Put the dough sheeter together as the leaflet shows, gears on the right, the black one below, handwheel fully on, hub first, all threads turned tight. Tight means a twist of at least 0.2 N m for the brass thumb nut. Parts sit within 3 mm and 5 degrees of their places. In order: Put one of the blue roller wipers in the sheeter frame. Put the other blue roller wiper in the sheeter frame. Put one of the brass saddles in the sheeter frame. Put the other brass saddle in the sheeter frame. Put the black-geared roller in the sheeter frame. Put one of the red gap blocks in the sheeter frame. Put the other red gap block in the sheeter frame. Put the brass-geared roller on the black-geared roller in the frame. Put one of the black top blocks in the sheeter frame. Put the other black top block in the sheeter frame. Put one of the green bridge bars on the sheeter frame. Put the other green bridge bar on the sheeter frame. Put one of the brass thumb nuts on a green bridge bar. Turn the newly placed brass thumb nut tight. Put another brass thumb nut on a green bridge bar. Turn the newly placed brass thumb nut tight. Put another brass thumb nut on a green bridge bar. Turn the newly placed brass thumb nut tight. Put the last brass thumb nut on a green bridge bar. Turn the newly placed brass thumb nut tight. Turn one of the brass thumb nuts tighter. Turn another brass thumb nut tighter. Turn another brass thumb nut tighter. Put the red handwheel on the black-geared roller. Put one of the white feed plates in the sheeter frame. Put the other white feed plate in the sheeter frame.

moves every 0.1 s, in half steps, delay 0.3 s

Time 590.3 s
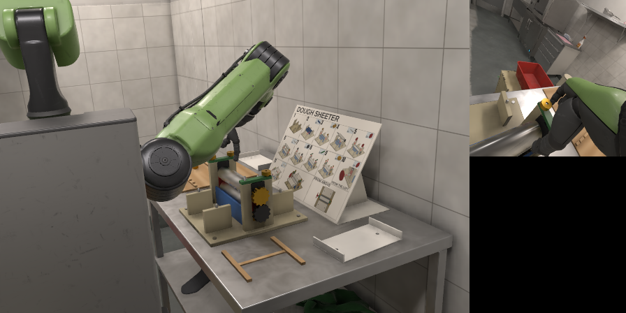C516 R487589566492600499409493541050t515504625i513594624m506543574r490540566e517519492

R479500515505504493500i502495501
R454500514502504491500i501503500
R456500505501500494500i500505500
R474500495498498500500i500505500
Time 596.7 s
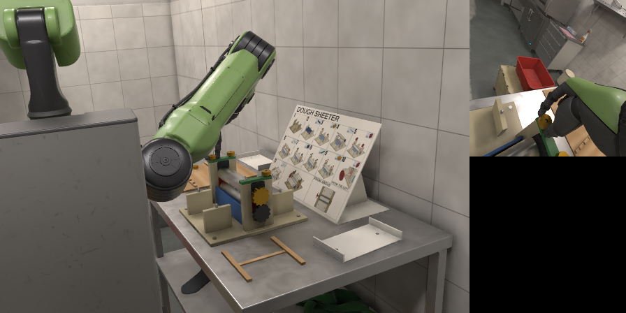C516 R477589567500600500409500543003t503532625i528555625m506544569r490541562e509513494

Rt515516495i493487493
Rt515517494
Rt515518494i496485494
hold
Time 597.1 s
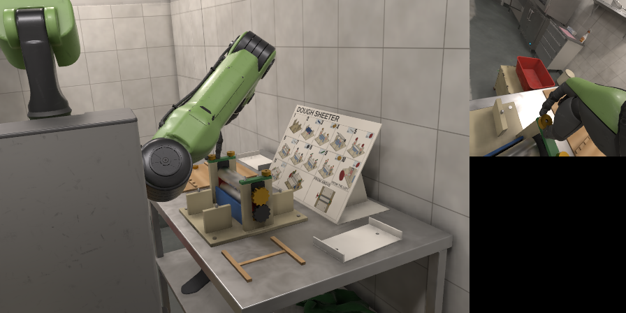C516 R477589566500600500409500543008t505529625i523559625m506544570r490541562e509513494

Rt509498500i496503500
Rt508495500i497506500
Ri498506500
Rt497498500i503503500
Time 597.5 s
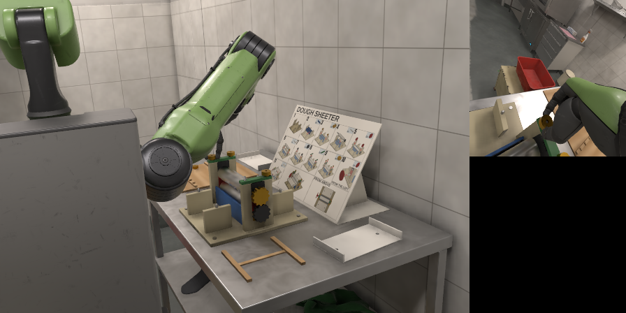C516 R477589566500600500409500542010t507528624i518560625m506544570r490541562e509513494

Rt490501500i510499500
Rt486505500i514495500
Rt488507500i512493500
Rt496509500i504492499
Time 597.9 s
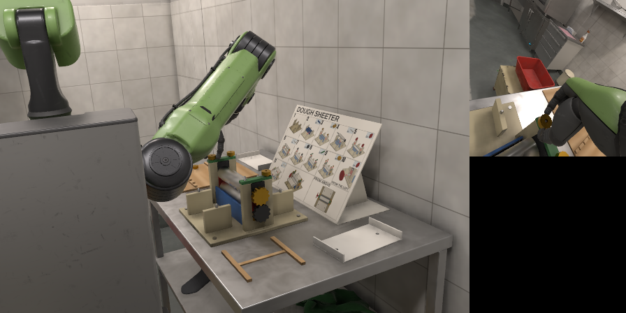C516 R477589567500600500410500543017t510523624i520566625m506545570r490541562e509513494

Rt506513500i496487497
Rt513517498i491483494
Rt515511499i492487495
hold
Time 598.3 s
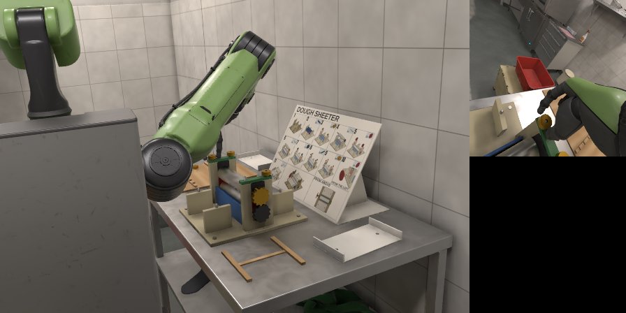C516 R477589567500600500410500543005t500531624i531558625m506545570r490541562e509513494

Rt514511498
Rt515513497i494488494
Rt515513496i493487494
Rt516514495
Rt516515495i494486494
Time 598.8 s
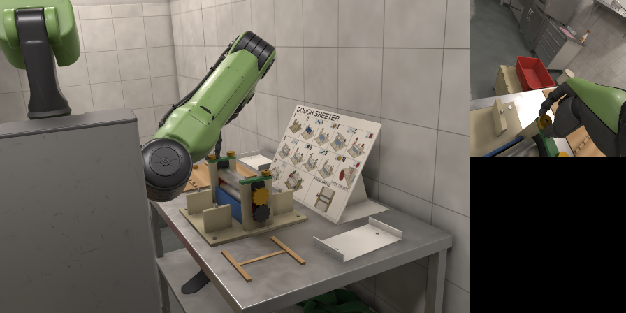C516 R477589567500600500410500543003t503532625i527556625m506545570r490541562e509513494

R499502506t517516495i496486494
Rt517517495
Rt512497501i497503500
Rt511495501i497506500
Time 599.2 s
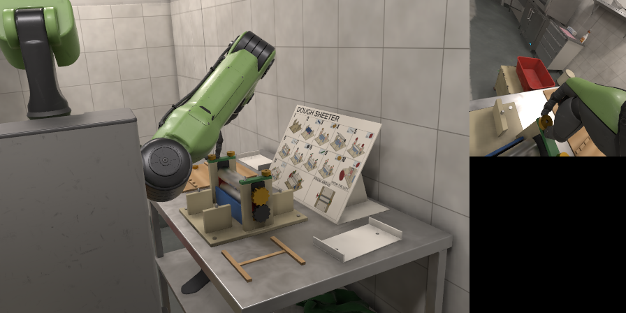C516 R477589566500600500409500542006t504531624i521558625m506545570r490541562e509513494

Rt510494501i498507500
Rt502497500i501504500
Rt493500500i507501500
Rt487504500i512496500
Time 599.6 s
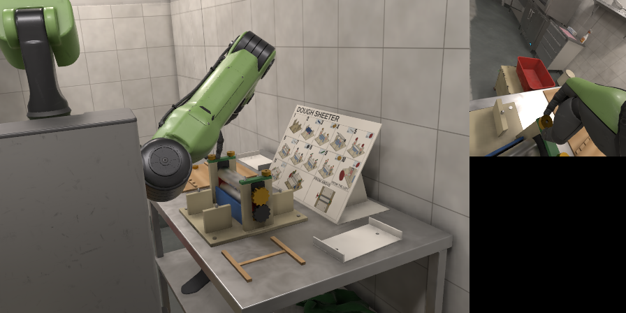C516 R477589567500600500409500542014t511526624i516564625m506545570r490541562e509513494

Rt486507500i513493500
Rt492508500i508492500
Rt502511500i499489498
Rt511516498i493485495
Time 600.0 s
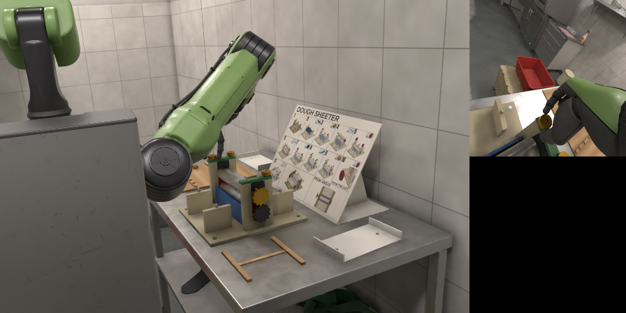C516 R477589567500600500410500543016t507524625i523566625m506545570r490541562e509513494

Rt513517497i491484494
Rt515511498i493488495
hold
Rt515512497
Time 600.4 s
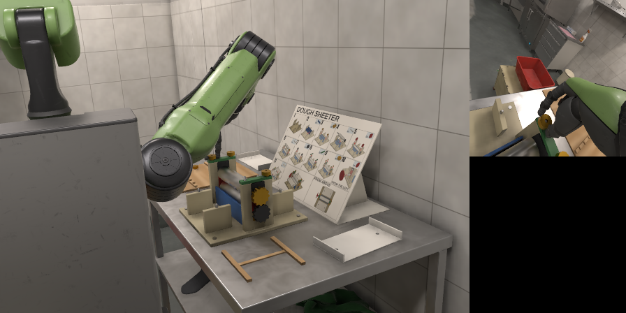C516 R477589567500600500410500543003t501533625i529556625m506545570r490541562e509513494

Rt515513497i494487494
Rt516514496
Rt516515495i494486493
Ri495486493
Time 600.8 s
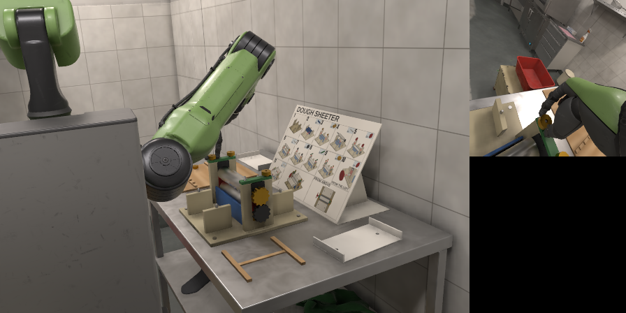C516 R477589567500600500410500543004t503532624i526557625m506545570r490541562e509513494

Rt517516495
Ri498485494
Rt512512497i499488496
Rt511502500i498499499
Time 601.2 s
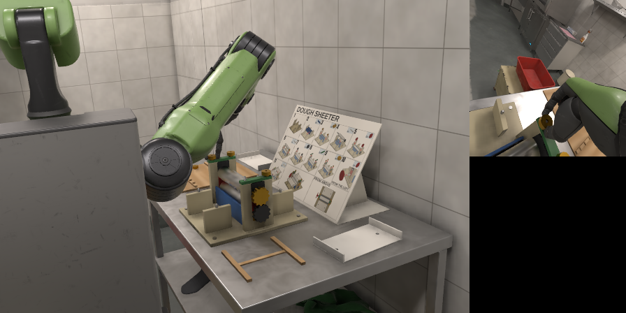C516 R477589566500600500409500542007t504530623i519560625m506545570r490541562e509513494

Rt511493501i497507500
hold
hold
hold
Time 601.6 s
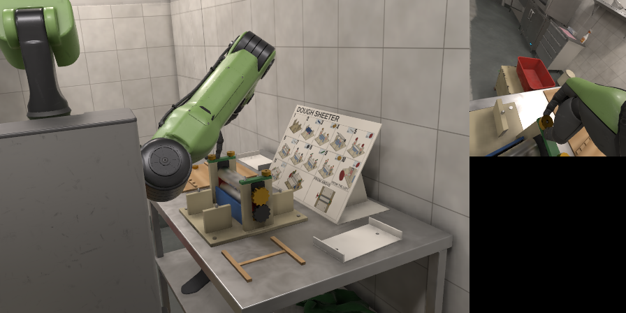C516 R477589567500600500409500542013t509526624i516563625m506545570r490541562e509513494

hold
hold
Rt500501500i500501500m500500502r500500501
Ri500502500m500499504r500499503
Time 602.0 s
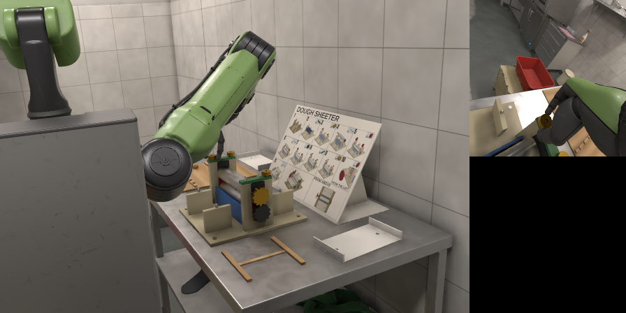C516 R477589567500600500410500543018t515523624i515567625m506545570r490541562e509513494

Rr500499503
Rt500499500i500503500m500500502
Rm500500501
R499504504
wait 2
